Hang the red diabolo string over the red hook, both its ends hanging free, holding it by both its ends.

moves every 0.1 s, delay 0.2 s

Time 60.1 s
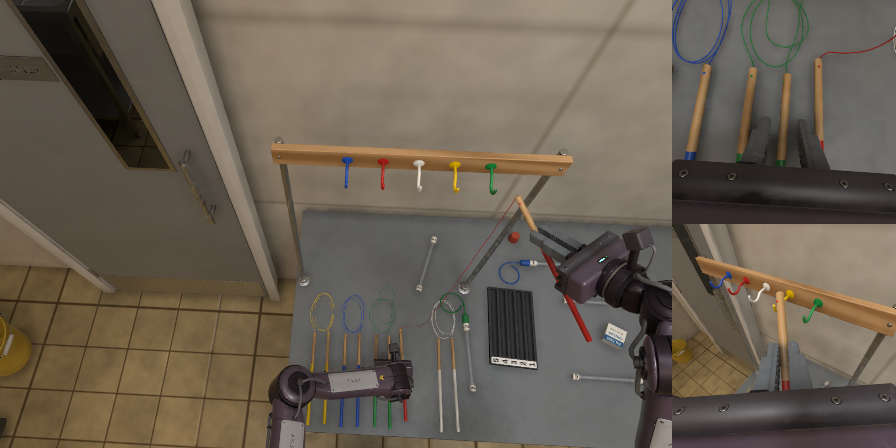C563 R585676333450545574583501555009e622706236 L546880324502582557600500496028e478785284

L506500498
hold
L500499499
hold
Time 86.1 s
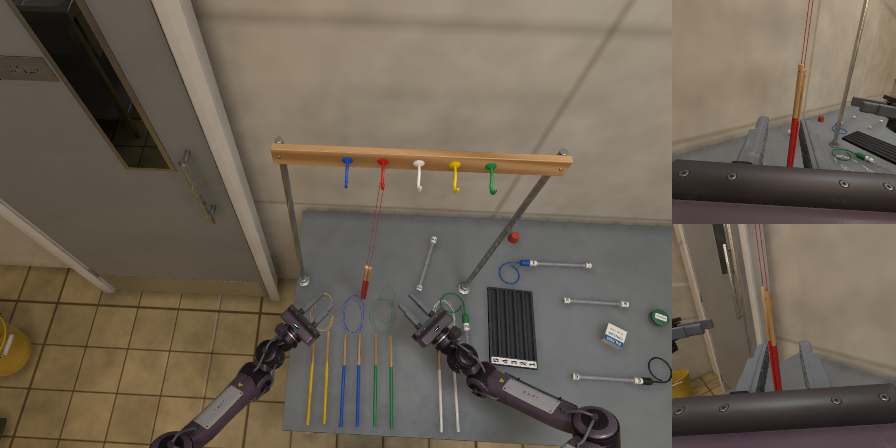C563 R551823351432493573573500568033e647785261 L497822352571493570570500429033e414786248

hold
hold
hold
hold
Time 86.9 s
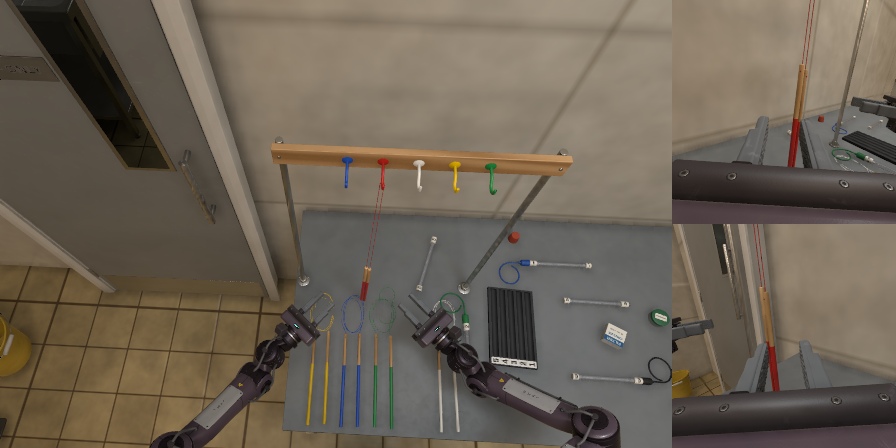C563 R551823351432493573573500568033e647785261 L497822352571493570570500429033e414786248

hold
hold
hold
hold
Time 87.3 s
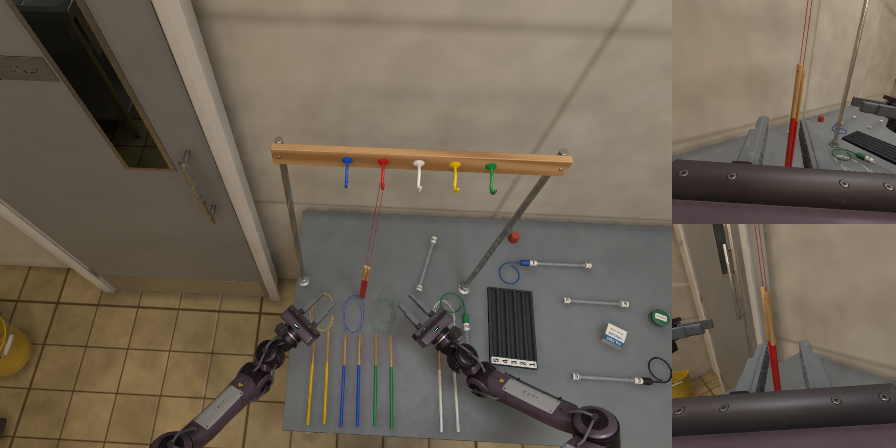C563 R551823351432493573573500568033e647785261 L497822352571493570570500429033e414786248

hold
hold
hold
hold
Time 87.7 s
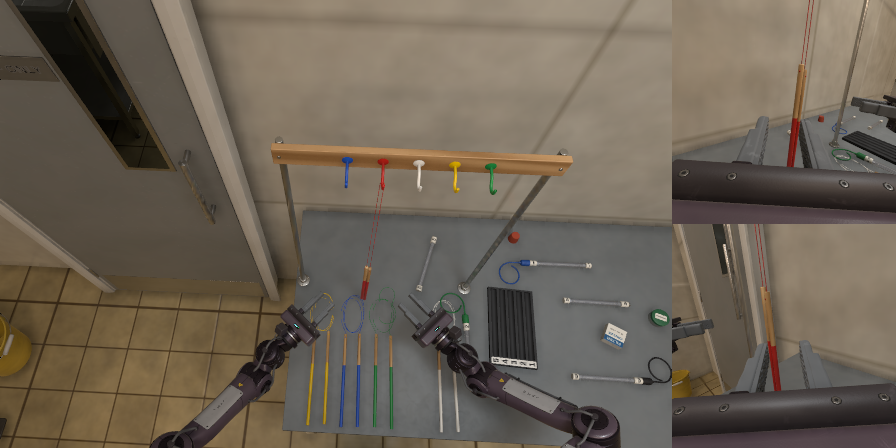C563 R551823351432493573573500568033e647785261 L497822352571493570570500429033e414786248

hold
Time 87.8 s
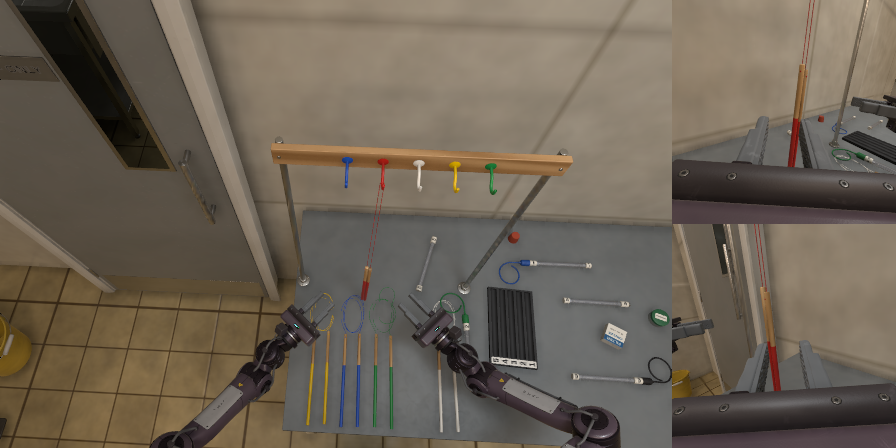C563 R551823351432493573573500568033e647785261 L497822352571493570570500429033e414786248

hold
hold
hold
hold
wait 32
done
